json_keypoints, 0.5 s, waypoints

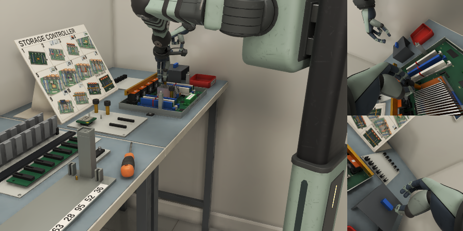R 674 -248 139, 1 -1 -100, 94 35 1, 28, tips 13 19 104, 20 60 106, 5 59 105, -8 34 55. L 560 -56 73, 0 -1 -100, -66 75 -1, 14, tips 12 -26 105, 18 -52 106, 3 -51 105, -11 -46 102. Base. Camera -435 1052 481, 61 -71 -36, -75 -66 2
{"right": {"points": [672.4, -246.6, 258.8, 651.1, -256.1, 138.7, 696.4, -239.3, 139.0], "thumb": [13.0, 18.7, 104.5], "index": [20.0, 59.9, 105.9], "middle": [5.0, 59.5, 104.9], "ring": [-8.3, 33.8, 55.5]}, "left": {"points": [560.3, -54.8, 193.3, 549.1, -43.2, 73.2, 571.2, -68.4, 73.4], "thumb": [12.0, -25.8, 104.7], "index": [17.7, -52.5, 105.8], "middle": [2.8, -51.4, 105.2], "ring": [-10.7, -45.9, 102.1]}, "base": [0.0, 0.0, 0.000]}

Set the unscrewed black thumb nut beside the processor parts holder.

{"right": {"points": [672.0, -248.2, 256.8, 650.3, -257.8, 136.7, 696.0, -240.8, 137.0], "thumb": [12.8, 18.9, 104.5], "index": [20.0, 60.0, 105.9], "middle": [5.0, 59.5, 104.8], "ring": [-8.3, 33.8, 55.6]}, "left": {"points": [559.3, -56.4, 192.0, 549.3, -55.7, 72.0, 569.4, -56.5, 72.0], "thumb": [14.2, -45.1, 97.9], "index": [16.9, -40.5, 101.7], "middle": [3.7, -45.7, 103.3], "ring": [-10.7, -46.2, 102.2]}, "base": [0.0, -0.1, 0.001]}
